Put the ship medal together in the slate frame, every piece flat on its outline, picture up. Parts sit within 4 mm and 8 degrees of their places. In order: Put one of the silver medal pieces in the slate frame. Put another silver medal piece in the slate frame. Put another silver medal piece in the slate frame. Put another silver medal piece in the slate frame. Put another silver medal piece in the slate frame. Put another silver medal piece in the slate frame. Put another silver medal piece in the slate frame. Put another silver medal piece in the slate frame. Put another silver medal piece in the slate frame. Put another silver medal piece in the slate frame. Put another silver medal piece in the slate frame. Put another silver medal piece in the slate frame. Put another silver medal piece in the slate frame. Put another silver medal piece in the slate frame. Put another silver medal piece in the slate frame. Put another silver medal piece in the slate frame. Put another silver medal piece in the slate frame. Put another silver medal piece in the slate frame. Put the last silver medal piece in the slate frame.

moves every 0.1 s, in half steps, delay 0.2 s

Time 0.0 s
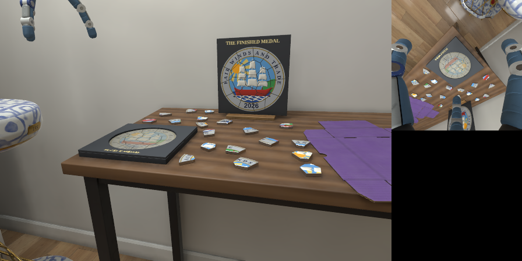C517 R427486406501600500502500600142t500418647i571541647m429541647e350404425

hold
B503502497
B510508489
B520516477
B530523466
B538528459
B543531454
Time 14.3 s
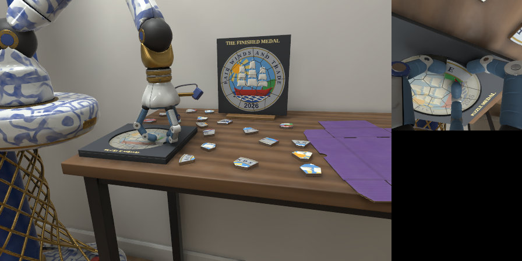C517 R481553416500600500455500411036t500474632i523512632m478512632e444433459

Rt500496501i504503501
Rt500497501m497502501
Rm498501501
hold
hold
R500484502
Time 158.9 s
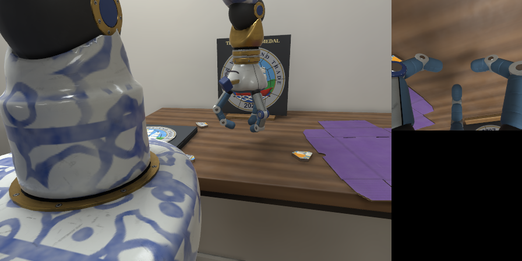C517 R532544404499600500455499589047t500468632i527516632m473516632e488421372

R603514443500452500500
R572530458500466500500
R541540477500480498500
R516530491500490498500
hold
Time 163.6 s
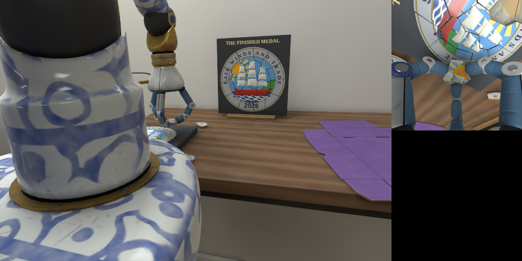C517 R479545424501600499528500596029t500477632i520511631m480511631e455422375

R432524531502520502500e455530515
R467532515502510502500e481526519
R491522507
hold
R500500498
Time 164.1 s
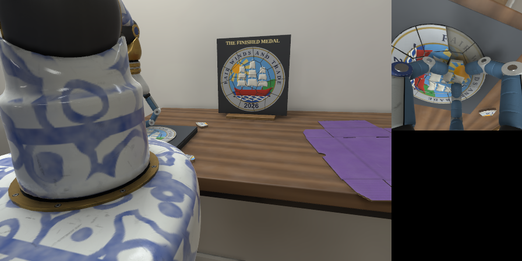C517 R458550433500600499550500587029t500477632i520511631m480511631e441430379

hold
hold
R502502498
R502504498
R502504500
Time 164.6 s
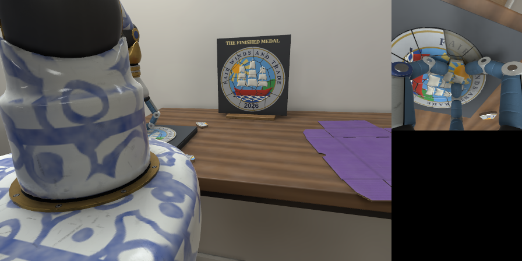C517 R458551433500600500550500587029t500477632i520511631m480511631e441431379

R502504500t500503498i494496497m505497497
Rt500501499i498499499m502499499
Rt500499500i501500500m499500500
Rt500499500i501501500m499501500
Rt500498500i501501500m499501500
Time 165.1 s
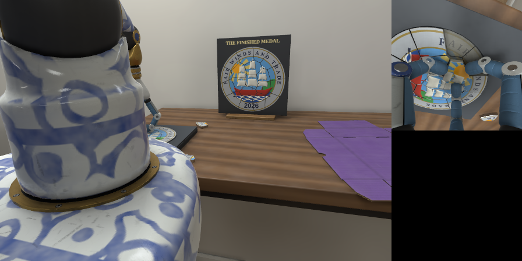C517 R458552433500600500550500587030t500476632i520511632m480511631e441431380

Rt500498500i502501500m498501500
Rt500494500i505503500m495503500
Rt500494501i506503501m494504501
Rt500495501
Ri503502500
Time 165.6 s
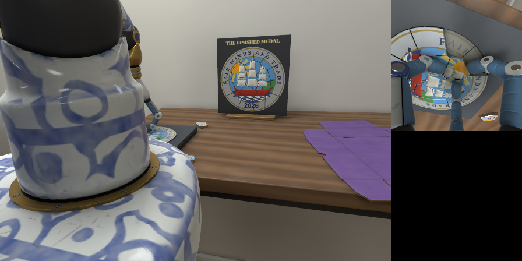C517 R458552433500600500550500587039t500472632i524514632m476513632e441431380

Rt500498501
Ri501501500m498501501
Rt500498501
Rm498501501
hold
R500498500m499501501
R502486500
R508472503500502500500
R531466518500504500500t500501500
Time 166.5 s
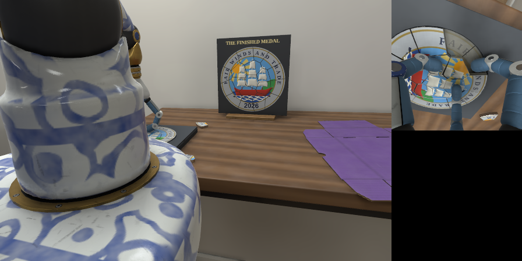C517 R458552433500600500550500587049t500467633i528516633m472516633e441431380

R559470534500506500500m501500499
R587480551500510500500
R603488560500512500500
R611496562500514500500
R611502562500514500500
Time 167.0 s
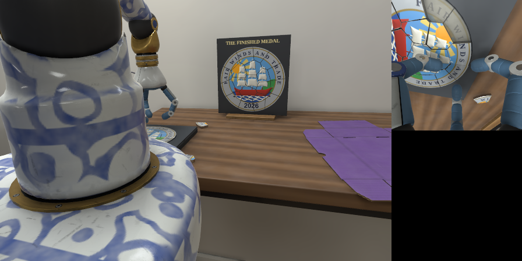C517 R472545441500600500555500584048t500468633i528516633m473516632e447431382

R607508561500514500500
R602516558502512498500
R574532541502508498500e542556540
R541542523
R514530511
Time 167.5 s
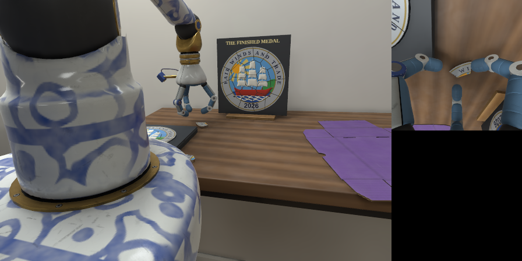C517 R500547457500600499565501576048t500468633i528516633m473516632e462443395

R504512503
hold
hold
hold
hold
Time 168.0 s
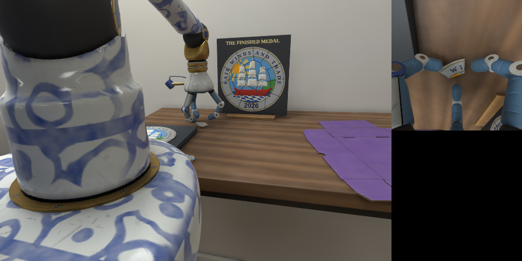C517 R503552459500600500565500576048t500468633i528516633m473516632e466450399

R505504497500504500500
R507512495
R505518497500504500500
R500518498
R500520500500502500500
R500520498
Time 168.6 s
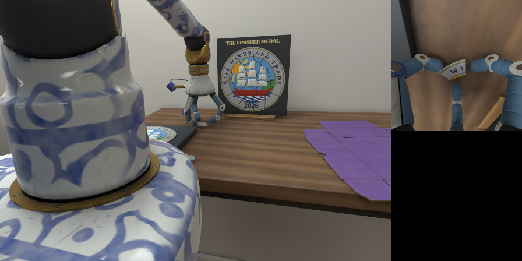C517 R504555459500600500567500574048t500468633i528516633m473516632e466451400

R500512500
R500506500
hold
Rt500502500i498498501m502498500
Rt500504500i496497501m504497500
hold
